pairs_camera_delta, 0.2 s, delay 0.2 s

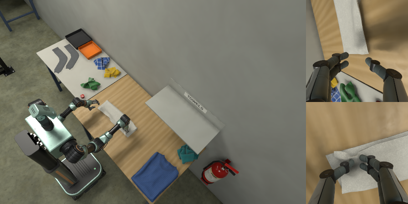R -273 264 2043, -12 48 87, -56 -76 34, 11, tips 0 -15 146, 12 13 146, -12 14 146. L -567 32 2082, 46 12 88, -71 64 29, 40, tips 0 29 146, 12 -28 147, -12 -28 147. Base. Camera 1944, 10 -50 -86

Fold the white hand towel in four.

R: position x=-1 y=+3 z=+5 grip=+1 thumb thumb_x=+0 thumb_y=+0 thumb_z=+0 index index_x=+0 index_y=+0 index_z=+1 middle middle_x=+0 middle_y=+1 middle_z=+1 | L: position x=+0 y=+0 z=+0 grip=+1 thumb thumb_x=+0 thumb_y=+0 thumb_z=+0 index index_x=+0 index_y=+0 index_z=+0 middle middle_x=+0 middle_y=+0 middle_z=+0 | base forward=+0 left=+0 turn_left=+0.0
